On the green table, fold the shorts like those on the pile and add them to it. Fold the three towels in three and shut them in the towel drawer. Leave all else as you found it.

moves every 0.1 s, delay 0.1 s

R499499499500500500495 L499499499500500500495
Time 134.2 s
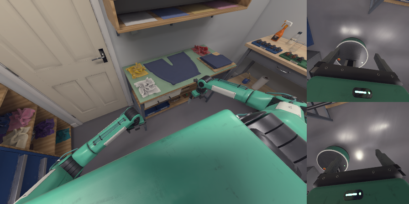C554 R590676381500600500591500542110e640591308 L474683322500600500591500541110e407636256 E476555

R489493493500499500500 L490493495500499500500
R472485483500497500492 L476483489500497500495
R460478476500495500500 L465476485500495500500
R457477475501495500495 L462474484500495500495
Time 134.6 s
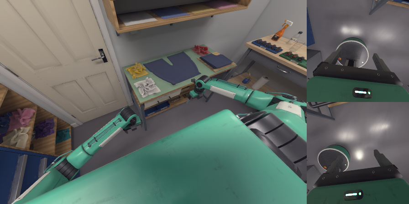C555 R582673377500600499590500544100e639591308 L467679319500600500590500544101e403635253 E476555

R458478476500495500500 L463475484500495500500
R458479477500495500495 L464474485500495500495
R458479477500495500500 L464475485500495500500e472488484
R458479476500495500495 L463475485500495500495e470484486
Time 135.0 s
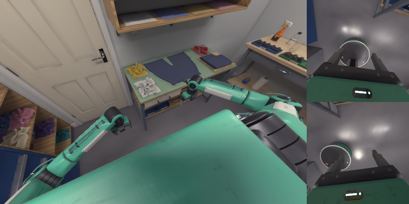C554 R565663367500600500586500551090e638593310 L452668313501600501586499551091e392632246 E476555

R457478475499495500500 L462474485500494501500e462472490
R457478476500495500495 L463474485500495500495e461468490
R457478476500495500500 L463474485499495500500e467473485
R457479476500495500495 L463475484499495500495e468471483
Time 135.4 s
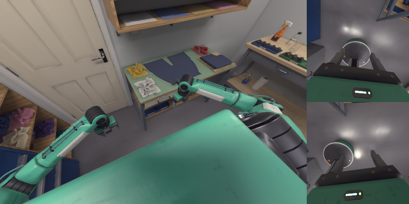C554 R547654357500600500582500557080e631601314 L436657307500600501582499557081e377622240 E476555

R459479476500495500500 L464475484500495500500e468468482
R458478476499495501495e469509526 L463474485500495500495e472471479
R457478476499494500500e470495535 L463474485500495500500e477475476
R457478476500494500495e467488539 L463474485499495500495
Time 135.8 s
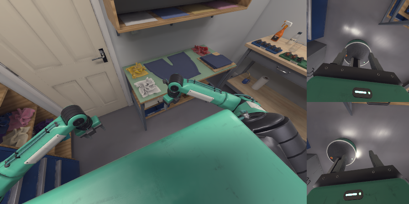C554 R529645347500600500577500563070e619609322 L421646301500600501577500563071e364609231 E476555

R458479476500495500500e464487538 L464475484499495500500
R459478476500495501495e461485537 L464475484500494500495
R459478476499495501500e457482537 L464475485500494500500
R458478476499495500495e453478537 L464474485500495500495
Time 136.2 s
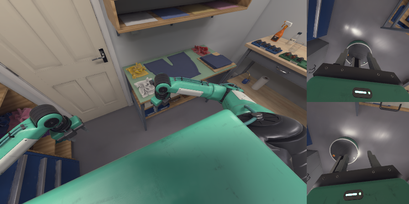C554 R511636337500600501572499569060e604604338 L405636295500600500572499569061e356599219 E476555

R457478477499495500500e450472536 L464474485500495501500
R458478476500495501500e449469532 L464474485500495501500
R470484482500497501500e462474522 L474481489500496500500
R487492491 L489490494
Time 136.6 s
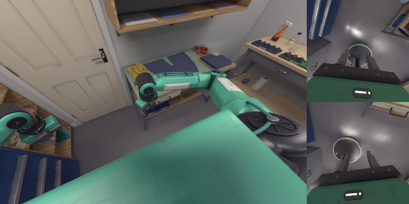C554 R493627328500600501567499575055e583592353 L390625289500600500567500574056e351587207 E476555

L500498498
L503499500
hold
hold
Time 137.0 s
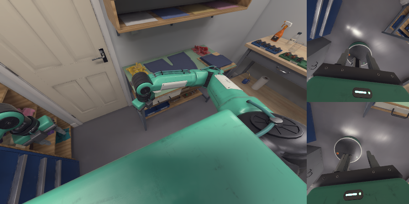C554 R492627327500600500567500575055e578589356 L388624288500600500566500575056e350584204 E476555

hold
L501499498
R501499499
hold
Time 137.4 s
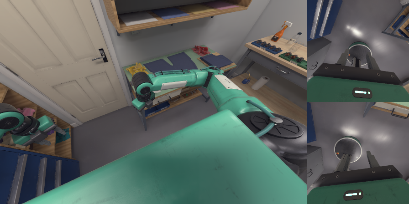C554 R492627327500600500567500575055e578589356 L389624288500600500566500575056e350584204 E476555

hold
L501499499
hold
R501503499e500503500 L501503499e500505502
R502508499e500508500 L501508499e500510502
R502514500e500515500 L501514499e500517502
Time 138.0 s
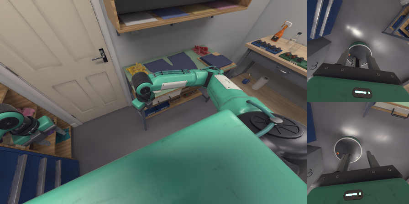C554 R492627327500600500567500575055e578589356 L388624288500600500566500575056e350584204 E476555

R501519500e500520500 L501519500e500522502
R501525499e500524499 L501524500e501524502
R501527499e501524499 L501527499e501524501
R501524499e500523499 L501524499e501523501
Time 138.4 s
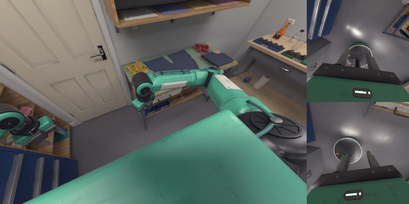C554 R492627327500600500567500575055e578589356 L388625288500600500566500575056e350584204 E476555

R501521499e500521500 L501520499e500522502
R501520499e500521500 L502519499e500522503
R502521500e500522500 L502520499e500523502
R501520500e500522500 L501520500e500523503
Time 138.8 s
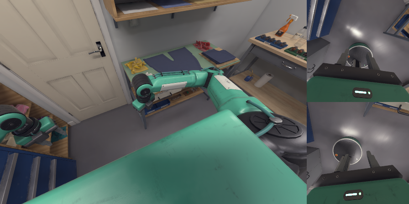C554 R492628327500600500567500575055e578590356 L388626288500600500566500575056e350584204 E476555

R501522499e500523500 L501522500e500524502
R501521499e499522500 L501521499e500524502
R501522499e500523500 L501522499e500524502
R501521499e500522500 L501520499e500523502
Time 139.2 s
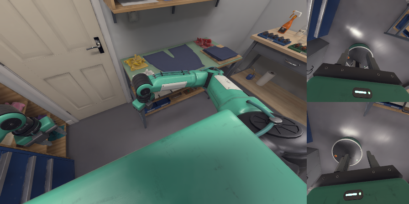C554 R492628327500600500567500575055e578590356 L388626288500600500566500575056e350584204 E476555

R501522499e500522500 L501521500e500523502
R501521499e500522500 L501521500e500523502
R501520500e500522500 L501520499e500524502
R501516500e499520501 L501516499e500523503
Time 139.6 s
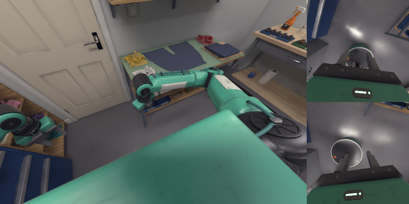C554 R492628327500600500567500575055e578590356 L388626288500600500566500575056e350584204 E476555

R501511499e499515501 L501511499e500517503
R501505499 Le500509502
L501500499
hold
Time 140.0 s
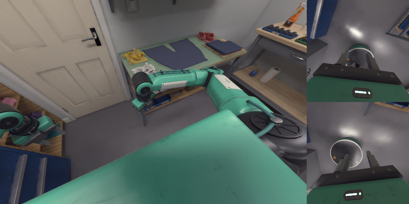C554 R492626327500600500567500575055e578589356 L388624288500600500566500575056e350584204 E476555

hold
hold
B501499499
B505494496
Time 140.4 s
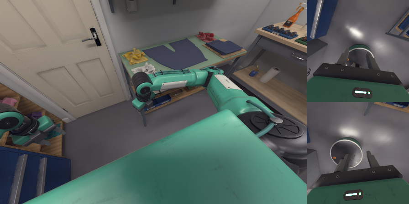C554 R492626327500600500567500575055e578589356 L388624288500600500566500575056e350584204 E476555

B511487492
B517478486
B523470481
B528463477
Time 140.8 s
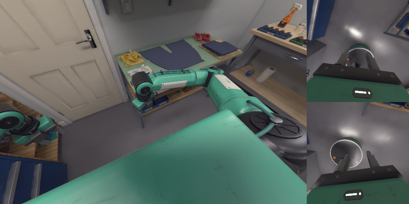C554 R492626328500600500567500575055e577589356 L389624289500600500566499575056e350584202 E476555

B533458473
B536453470
B538449467
B540446465
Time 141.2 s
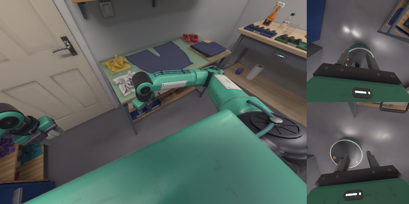C554 R492626327500600500567500574055e576589354 L389624288500600500566500575056e349584200 E476555

B542444464
B542445465
B541446465
B539448467
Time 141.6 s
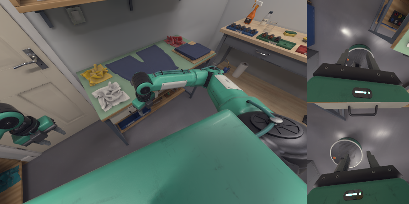C554 R492627327500600500567500575055e575589353 L388624288500600500566500575056e349584198 E476555

B536453470
B533457473
B528464476
B523471481
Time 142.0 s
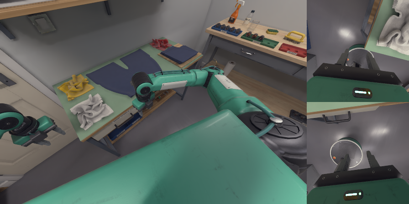C555 R492626326500600500567500575055e575589354 L388624287500600500566500575056e349584199 E476555

B517479486
B511486491
hold
hold
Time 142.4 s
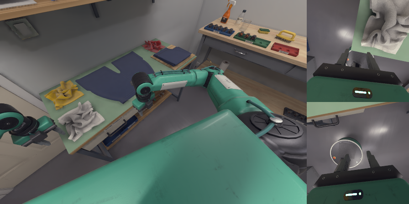C555 R491626326500600500567500575055e577589355 L388624287500600500566500575056e350584202 E476555

hold
hold
hold
hold
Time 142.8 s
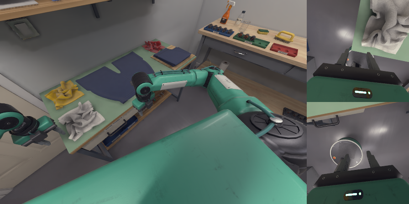C554 R492626327500600500567500575055e578589356 L388624288500600500566500575056e350584204 E476555

hold
hold
hold
B504497500
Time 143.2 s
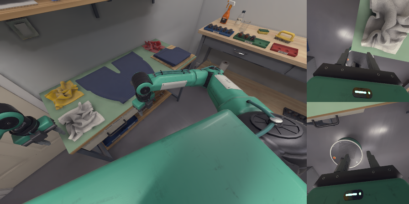C554 R492626327500600500567500575055e578589356 L388624288500600500566500575056e350584204 E476555

B511491500
B518483500
B525477500
B533471499
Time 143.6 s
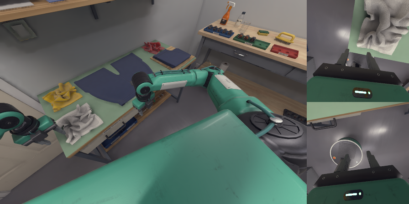C554 R492626327500600500567500575055e578589355 L389624289500600500566499575056e350584204 E476555

B539466499
B543462500
B547459500
B550456499
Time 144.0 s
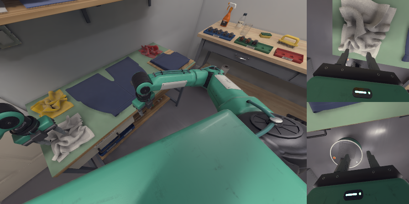C554 R492627327500600500567500574055e577589353 L388624288500600500566500575056e349584201 E476555

B551454499
B552453499
B552454500
B549457500
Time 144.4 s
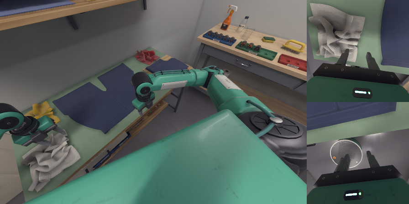C554 R491627327500600500567500575055e577589352 L388624288500600500566500575056e349584200 E476555

B546459499
B541464499
B537468500
B530473500
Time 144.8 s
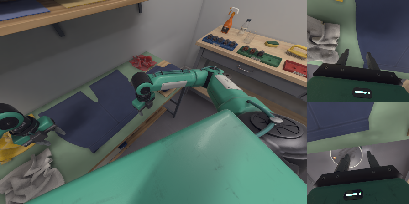C555 R491626326500600500567500575055e577589353 L388624288500600500566500575056e349584201 E476555

B523479499
B516486500
B508493500
hold
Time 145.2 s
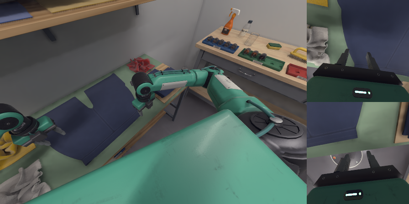C555 R492627326500600500567500575055e578589354 L388624287500600500566500575056e350584202 E476555

hold
hold
hold
hold
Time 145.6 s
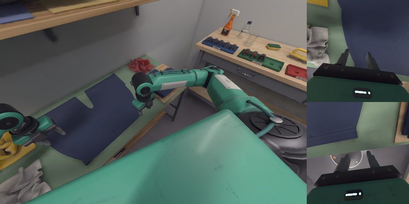C554 R492626327500600500567500575055e578589356 L388624288500600500566500575056e350584204 E476555

hold
hold
hold
E510498
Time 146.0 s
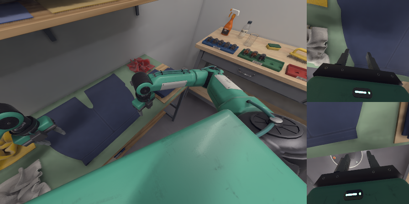C554 R492626327500600500567500575055e578589356 L388624288500600500566500575056e350584204 E476555

E535494
E568489
E598484
E615481
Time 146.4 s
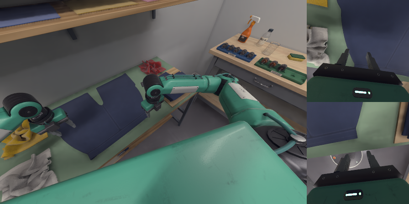C553 R507627327500600500578500562055e597590342 L399625306500600500578500563056e347584229 E485553

E613481
E593484
E558490
hold
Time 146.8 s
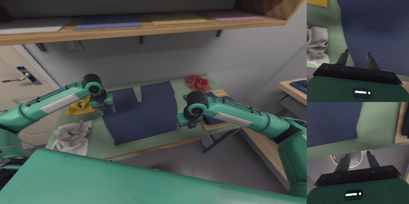C549 R547628315500600500598500522055e635591288 L441626343500600500597500523056e361586297 E511549

hold
hold
hold
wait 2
R483502500e490493516 L494502512
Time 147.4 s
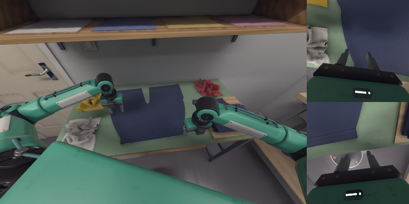C548 R552628312500600500599500516055e638591280 L448626347500600500599500516056e365586306 E515548

R465505501500500500497e476494530 L488505525500500500497
R455506502e466502534 L483507532500499500500
R456506502e464507530 L484508531
R457506500e466498530 L485507530
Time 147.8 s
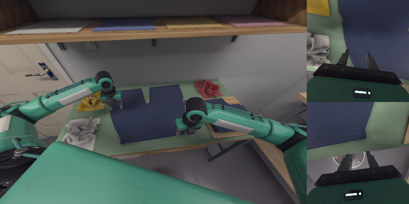C548 R541630313500600500599500516052e629590290 L443628356500600499599500517053e366586306 E515548

R458505500e465493529 L485506530
R458505501e463498525 L485505530
R457506501500500501497 L485506530
R457506501500500501497 L485506531501499500500
